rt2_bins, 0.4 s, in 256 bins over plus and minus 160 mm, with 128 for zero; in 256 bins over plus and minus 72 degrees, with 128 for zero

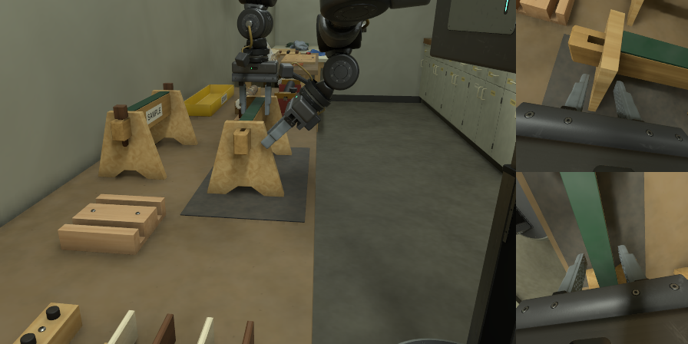R 537 -258 161, 1 0 -100, 97 -24 1, 50. L 525 -81 135, 68 -17 -71, -24 -97 1, 40. Camera 642 810 395, -10 -93 -35, -99 10 0

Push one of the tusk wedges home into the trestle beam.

0 129 79 161 128 128 128 139 128 187 152 128 128 128 163
